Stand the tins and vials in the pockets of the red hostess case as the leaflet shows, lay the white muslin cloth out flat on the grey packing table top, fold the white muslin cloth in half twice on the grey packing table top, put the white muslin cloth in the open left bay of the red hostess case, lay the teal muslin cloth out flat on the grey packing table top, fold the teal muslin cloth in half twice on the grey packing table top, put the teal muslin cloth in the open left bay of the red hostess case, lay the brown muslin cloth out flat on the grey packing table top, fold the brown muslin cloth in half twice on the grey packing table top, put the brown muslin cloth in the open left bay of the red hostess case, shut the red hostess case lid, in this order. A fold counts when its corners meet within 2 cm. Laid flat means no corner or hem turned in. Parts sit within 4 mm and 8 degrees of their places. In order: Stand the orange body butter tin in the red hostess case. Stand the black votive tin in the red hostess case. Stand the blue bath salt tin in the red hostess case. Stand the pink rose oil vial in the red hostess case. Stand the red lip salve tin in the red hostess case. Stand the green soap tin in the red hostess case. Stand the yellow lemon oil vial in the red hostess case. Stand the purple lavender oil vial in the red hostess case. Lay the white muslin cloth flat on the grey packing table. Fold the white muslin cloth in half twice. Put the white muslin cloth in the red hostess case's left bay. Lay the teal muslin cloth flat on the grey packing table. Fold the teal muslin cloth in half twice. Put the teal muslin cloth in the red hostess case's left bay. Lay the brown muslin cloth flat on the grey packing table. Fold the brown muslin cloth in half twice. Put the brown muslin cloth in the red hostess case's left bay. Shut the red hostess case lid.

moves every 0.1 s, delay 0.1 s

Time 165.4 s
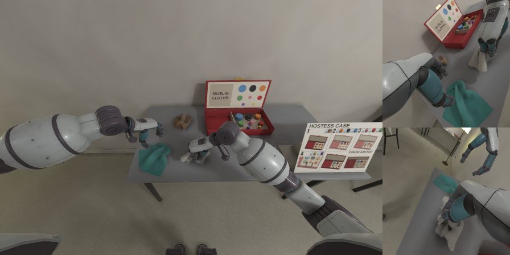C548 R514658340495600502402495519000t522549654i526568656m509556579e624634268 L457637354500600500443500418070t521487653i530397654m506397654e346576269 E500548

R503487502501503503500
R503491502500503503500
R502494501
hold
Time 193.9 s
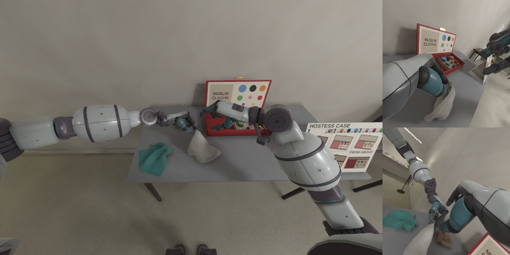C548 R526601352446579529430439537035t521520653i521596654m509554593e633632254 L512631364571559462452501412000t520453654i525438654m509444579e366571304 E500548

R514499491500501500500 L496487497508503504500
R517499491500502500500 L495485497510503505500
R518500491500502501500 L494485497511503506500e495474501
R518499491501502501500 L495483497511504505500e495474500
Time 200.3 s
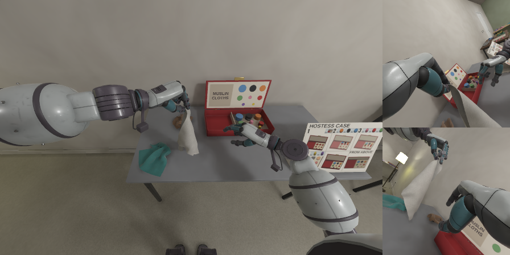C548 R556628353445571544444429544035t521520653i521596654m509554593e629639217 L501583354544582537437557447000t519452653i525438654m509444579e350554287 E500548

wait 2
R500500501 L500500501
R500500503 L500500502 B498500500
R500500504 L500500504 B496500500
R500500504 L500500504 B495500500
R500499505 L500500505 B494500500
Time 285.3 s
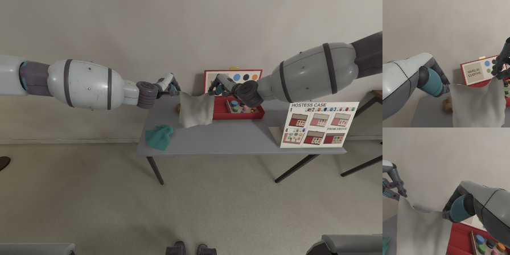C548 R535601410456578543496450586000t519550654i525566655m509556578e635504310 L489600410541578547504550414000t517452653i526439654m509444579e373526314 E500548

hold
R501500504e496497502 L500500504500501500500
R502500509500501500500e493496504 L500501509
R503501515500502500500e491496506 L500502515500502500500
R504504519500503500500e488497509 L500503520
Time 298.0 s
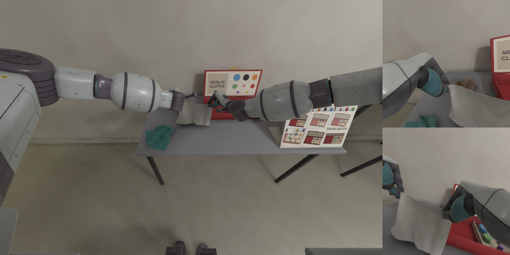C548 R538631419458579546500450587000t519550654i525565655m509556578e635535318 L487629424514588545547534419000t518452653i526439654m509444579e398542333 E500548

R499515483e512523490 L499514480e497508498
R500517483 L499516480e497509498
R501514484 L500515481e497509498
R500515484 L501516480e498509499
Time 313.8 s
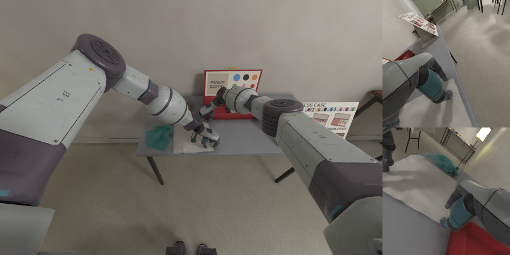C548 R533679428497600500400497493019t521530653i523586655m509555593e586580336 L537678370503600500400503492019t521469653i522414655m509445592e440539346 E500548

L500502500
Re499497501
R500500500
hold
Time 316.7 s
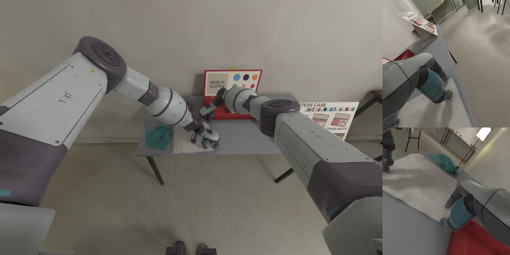C548 R533680428497600500400497493019t521530653i523586655m509555593e584580337 L537680370503600500400503492019t521469653i522414655m509445592e440540346 E500548

Lt500501500
L499501500
hold
hold
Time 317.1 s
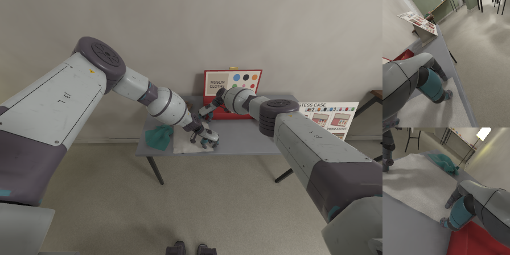C548 R532680428498600500400498493019t521530653i523586655m509555593e584581337 L536680370503600500400503492018t521469653i522414655m509445592e440540346 E500548

R500501500t501500501
R500502500 L500502500t500502501
hold
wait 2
Rt501503500i500498500 Lt500499500i500503500
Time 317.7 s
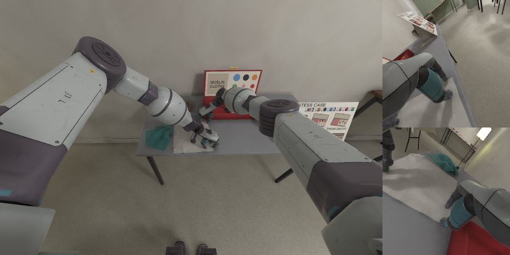C548 R532680428498600500400498493019t521531654i523586655m509555593e584581337 L536680371502600500400502492018t521469653i522414655m509445592e440540346 E500548

Rt501507500i501494500 Lt500495500i501506500
R500502500 Li501506500
Rt500507500i500494500 L500501501t501495500i501506500
R500502501t500506499i500494500 Lt501494500i501506500
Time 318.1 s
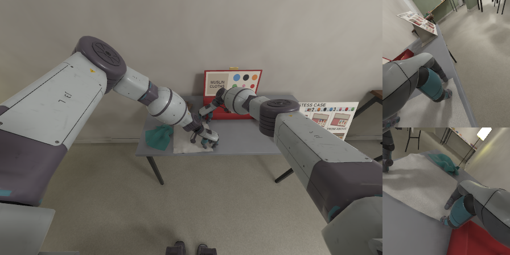C548 R532680428498600500400498493012t521535654i523581655m509555593e584580337 L536680371502600500400502492014t521466654i523419655m509445592e440540346 E500548

Rt500506499i500494500 Li500506500
Rt500506500i501494500 Lt500495500i500506500
Rt500504500i501494500 Lt500495500i501506500
Rt500504500i501494500 Lt500494500i501506500
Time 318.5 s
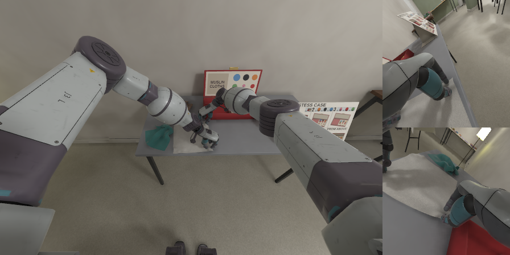C548 R532680428498600500400498493002t521542653i524574655m509555593e584580337 L536680370502600500400502492004t522461654i524427655m509445592e440540346 E500548

Rt500505500i501494500 Lt500494500i501506500
Rt500505500i501494500 Lt500494500i501506500
Rt500505500i501493499 Lt500494500i501506499
Rt500506499i501493498 Lt500493499i501506498
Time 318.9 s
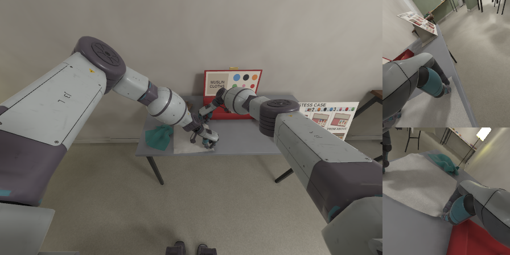C548 R532680428498600500400498493000t521547654i525567656m509555593e584580337 L536680370502600500400502492000t522454654i525434656m509445592e440540346 E500548

Rt500506500 Lt500493499
Rt500506500 Lt500492499
Rt500507499 Lt500491499
Rt501511496i501492498m500500498 Lt501490497i501506498
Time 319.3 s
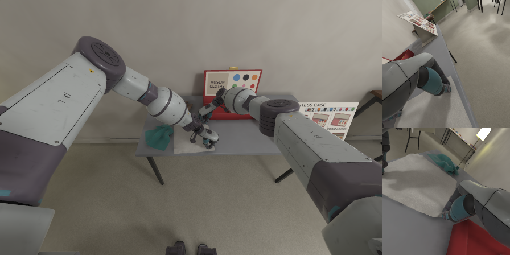C548 R532680428497600500400497493000t521550655i525564655m509555593e584580337 L536680371503600500400503492000t521453655i526438654m509445592e440540346 E500548

Rt503520492i503482493m500499496 Lt501481493i502516494m500500497
Rt504527489i505474489 Lt503472488i504524489m500501496
Rt504526489m500500496 Lt503470488i505525488
Rm500500496 Lm500500496
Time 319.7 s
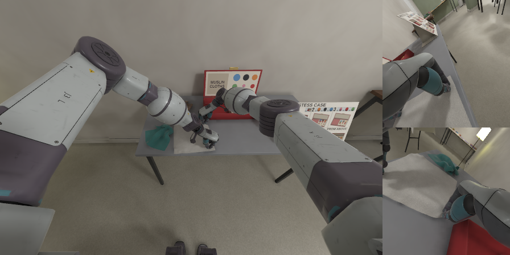C548 R532680428497600500400497493000t519551653i525564655m509554589e584581337 L536680370503600500400503492000t520451654i525438654m509446589e440540346 E500548

Rm500500496 Lm500500496
Rm500500496 Lm500500496
R500501500m500500496 Lm500500496
Rm500500496 Lm500500496
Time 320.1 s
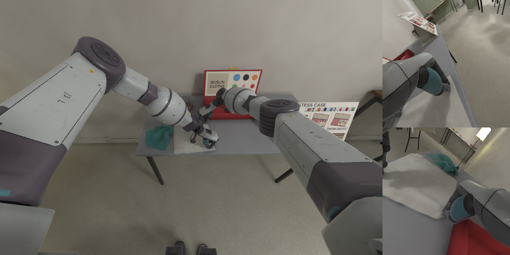C548 R532680428497600500400497493000t519552653i525564655m509554584e584581337 L536680370503600500400503492000t520451654i525438654m509446585e440540346 E500548

Rm500500496 Lm500500496
Rm500501497 Lm500499497
Lm500499498
Rm500501499 Lm500498498
Lm500499499
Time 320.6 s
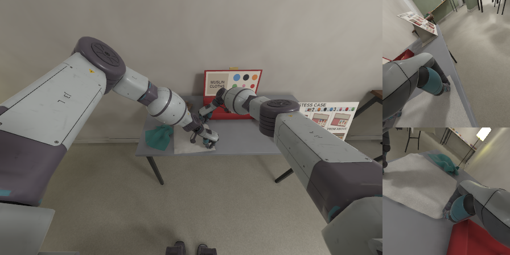C548 R532680428497600500400497493000t519552653i525564655m509555579e584581337 L536680370503600500400503492000t520451654i525438654m509445579e440540346 E500548

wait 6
L500501500
hold
hold
R499501500500500497500t505522491i504479491m500500501 L501501500500501503500t504477491i504522491m500500501
R499501500501500494500t504504497i501496498m500499506 L502501500500501506500t503494496i501503498m500501506
R500501500501500495500t503488500i498516500m500501509 L502501500500500505500t502513500i498484500m500500507
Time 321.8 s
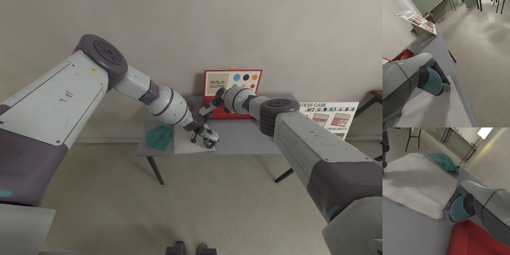C548 R532680428500600500400500492000t519551653i525564655m509555580e584580337 L536680370500600500400500493000t520451654i525438654m509444579e442539346 E500548

Rt502481500i497523500m499499511 Lt502518500i497476501m500502510
Rt501480501i497524499m499500509 L499501500i497477500m500501509
Ri498520499m500499505 Lt499511500i497480500m500500503
Ri498513499 Li498486499m500500503
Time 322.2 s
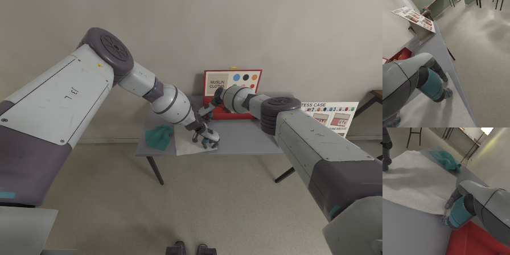C548 R532680428503600501400503493017t521532653i523585654m508555592e584579338 L536680371497600500400497492016t522467654i523417654m509446591e447535346 E500548

Ri498509500
Ri499505501
Lt500501500i499498501
Ri500500502 Li500500501
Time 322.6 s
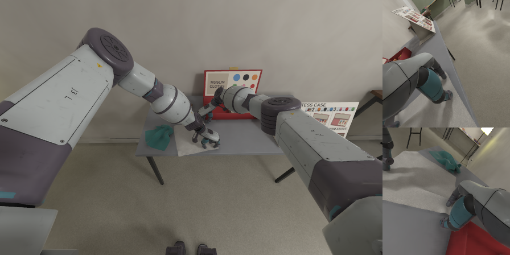C548 R532680428503600501400503493025t521529653i522594653m509554593e584579337 L536680370497600500400497493024t521471653i522406654m509446593e447536346 E500548

Ri500498502 Li500502501
Ri500497501 Li500503501
Ri500497501 Li500504501
Ri500497500 Li500505500
Ri500497500 Li500505500
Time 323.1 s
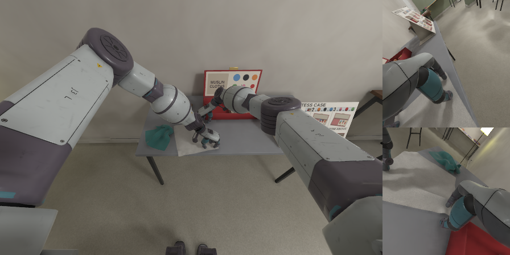C548 R532680428503600501400503493024t521529653i522591656m509554593e584579338 L536680371497600500400497493024t521471653i522408655m509446593e447536346 E500548

Ri500496499 Li500505499
Li500505499
Ri500496499 Li500505499
Li500504500
Ri500497500
hold
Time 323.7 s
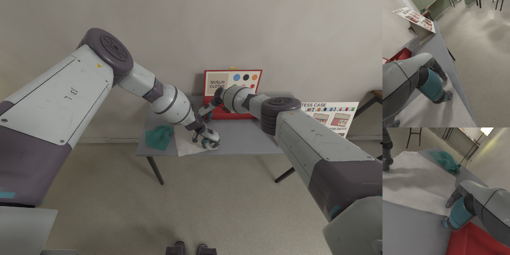C548 R532680428503600501400503493022t521529654i522587655m509554593e584579337 L536680370497600500400497493021t521471653i522414655m509446593e447536346 E500548

hold
R501499501t500498500i500501500 L499498500t500502500i500500499
R501495501500499500500 L499495500500499500500i500498499
R500491500500497501500i499502500 L500491501500497499500
R499490500499496502500 L501490502500496498500i500497501
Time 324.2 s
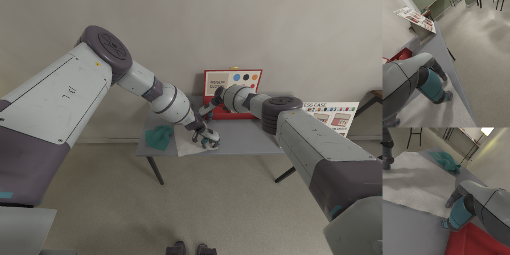C548 R532679428503600501400503492023t521527654i522587655m509554593e585578337 L536678370497600500400497492023t521473653i522413654m509446593e446534346 E500548

R495494499499495501500i500502500 L503494504500494498500
R491499499500494501500 L506499506500493499500
R489501499500493501500 L508501507500494500500
R491501500499494500500 L508501508500495500500
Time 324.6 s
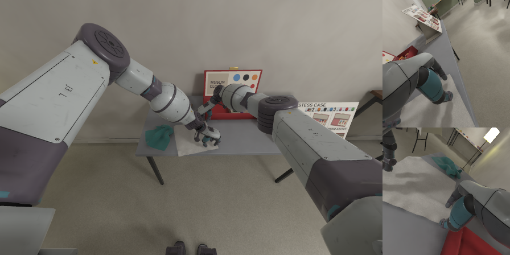C548 R530676428500600501401500483024t521527654i522589655m509554593e582578338 L538676372499600500401499483024t521473653i522411655m509446593e446533346 E500548

R492501499499496500500 L507501506500496500500
R494501499500498500500 L505501504500497500500
hold
hold
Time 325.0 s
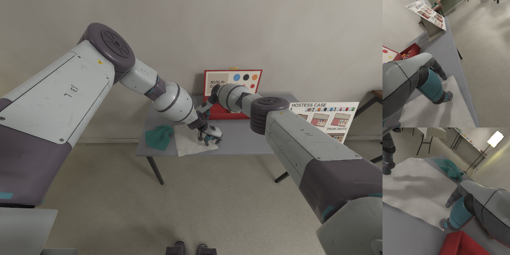C548 R526677428500600501402500478024t521527653i522589655m509554593e576579339 L541676375499600500403499478024t521473653i522411655m509446593e449533346 E500548

hold
hold
hold
hold
hold
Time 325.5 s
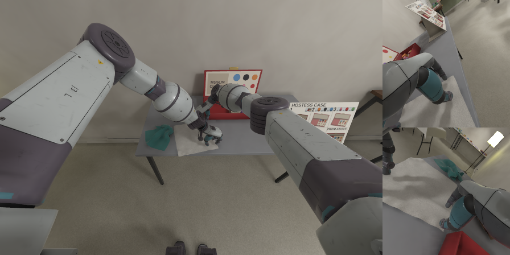C548 R526677428500600501402500478024t521527653i522589655m509554593e575579339 L541676375499600500403499478024t521473653i522411655m509446593e449533346 E500548

R500501499
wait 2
R500501500 L500500500
hold
R502502500 L500502500
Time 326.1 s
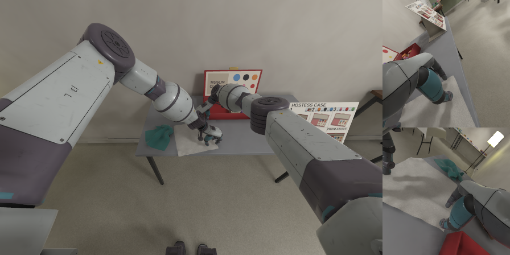C548 R526677428500600501402500478024t521527653i522589655m509554593e576579339 L541676375499600500403499478024t521473653i522411655m509446593e449533346 E500548

R504505501 L500506500
R505507501 L500508500
R502508501 L500508500
R501505501 L500506501
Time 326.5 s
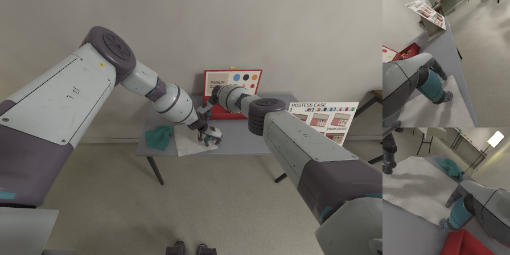C548 R528679428500600500402500478024t521527653i522589655m509554593e574581339 L541678375499600500403499478024t521473653i522411655m509446593e449535346 E500548

R499505500 L500505500
R500504500 L500504499
L500503499
R500503500
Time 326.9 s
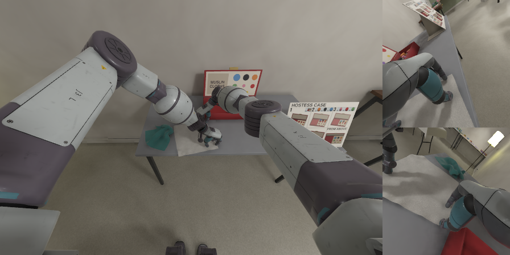C548 R528681428500600501402500478024t521527653i522589655m509554593e571582338 L541680375499600500403499478024t521473653i522411655m509446593e449537346 E500548

Li500499500
L500503500
hold
Lt501501500i499499499
Rt500505500i500497500 Lt501496500i500504500
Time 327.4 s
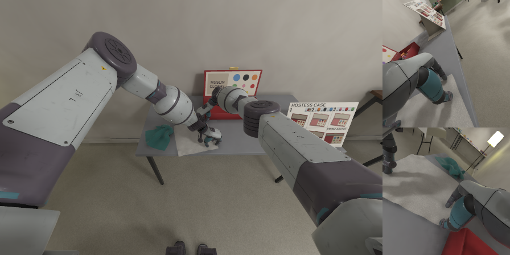C548 R528681428500600501402500478024t521527653i522589655m509554593e570583339 L541680375500600500403500477024t521473653i522411655m509446593e449538346 E500548

Rt500506500i500496500 Lt501495500
Rt500506500
Rt500506500i500495500 Lt500496500i501506500
Rt500505500 Lt500496500i501506500
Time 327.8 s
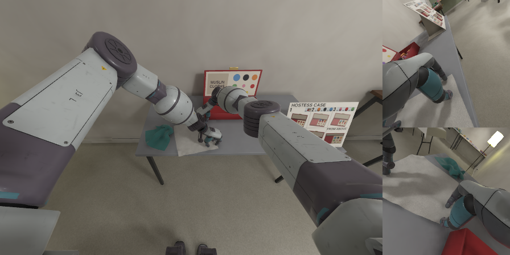C548 R528681428499600500402499478018t521532654i522587655m509554593e570583339 L541680375500600500403500477019t521469653i522412655m509446593e449538346 E500548

Rt500505500i501494500 Li501507500
Rt500505500i501494500 Lt500496500i501507500
Rt500505500i501493500 Lt500496500i501508499
Rt500505500i501493500 Li501509499
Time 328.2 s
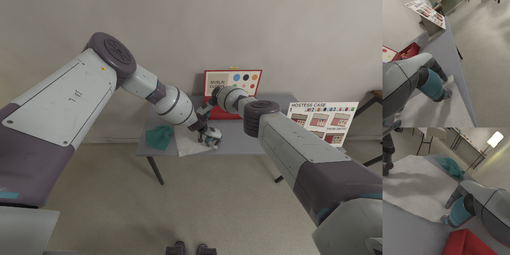C547 R527680428499600500402499478011t521538654i523584655m509554593e570583339 L541680375500600500403500477013t522464653i523416656m509446593e448538346 E500548

Rt500505500i501492500 Lt500496500i501508499
Rt500505499i501491499 Lt500496500i501506500
Rt500505499i501490499 Lt500496500i501506500
Rt500505500i501491499 Lt500496500i501506500
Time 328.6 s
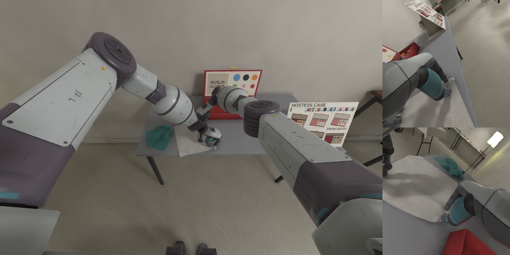C547 R527680428499600500402499478001t521544653i523577656m509554593e570583339 L541680375500600500403500477005t522460653i523423655m509446593e448538346 E500548

Ri501493499 L499504500t500496500i501508499
Rt500504500i501492499 Lt500496500i501508499
Rt500506500 Lt500495500i501508499
Rt500506499i501493499 Lt500495500i501506500
